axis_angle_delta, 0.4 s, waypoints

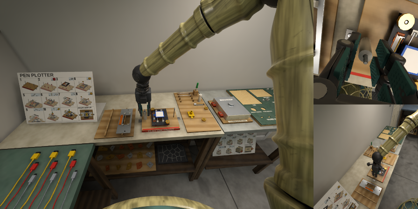R 658 40 80, 0 0 -100, 3 -100 0, 28. Base. Head -3 39. Camera 136 -5 550, 78 -4 -63, -5 -100 0

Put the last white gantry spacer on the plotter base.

position: 1.4 -3.4 4.9; rotation: -0.76 0.29 0.59 0.1
base: 0.0 0.0 0.0
